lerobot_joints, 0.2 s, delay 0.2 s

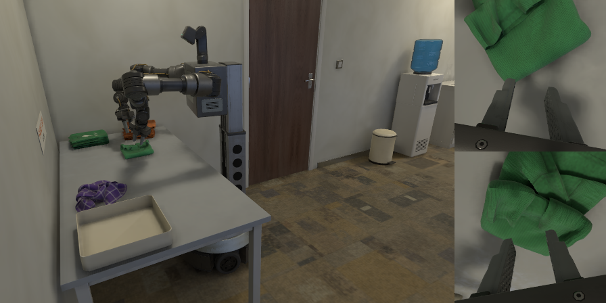R joints 93 32 -104 100 -60 16 20, 502 -144 912, -14 36 -92, -65 -73 -19, 36. L joints 98 19 -120 121 -38 -22 56, 458 34 896, 22 -43 -88, -76 48 -43, 35. Torso joints 734. Base. Camera 421 1768 1454, -26 -90 -36, -96 28 -2
{"right_j1.pos": 93.1, "right_j2.pos": 32.4, "right_j3.pos": -104.3, "right_j4.pos": 100.2, "right_j5.pos": -60.0, "right_j6.pos": 15.6, "right_j7.pos": 19.6, "right_grip.pos": 33, "left_j1.pos": 98.5, "left_j2.pos": 19.4, "left_j3.pos": -119.7, "left_j4.pos": 120.9, "left_j5.pos": -37.8, "left_j6.pos": -21.7, "left_j7.pos": 56.1, "left_grip.pos": 32, "t1.pos": 734.2, "forward.pos": 0.0, "left.pos": 0.0, "turn_left.pos": 0.0}

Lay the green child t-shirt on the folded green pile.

{"right_j1.pos": 94.4, "right_j2.pos": 23.3, "right_j3.pos": -107.6, "right_j4.pos": 91.6, "right_j5.pos": -61.8, "right_j6.pos": 18.5, "right_j7.pos": 6.8, "right_grip.pos": 36, "left_j1.pos": 100.2, "left_j2.pos": 13.3, "left_j3.pos": -122.5, "left_j4.pos": 124.9, "left_j5.pos": -41.1, "left_j6.pos": -28.6, "left_j7.pos": 51.6, "left_grip.pos": 36, "t1.pos": 736.4, "forward.pos": 0.0, "left.pos": 0.0, "turn_left.pos": 0.0}
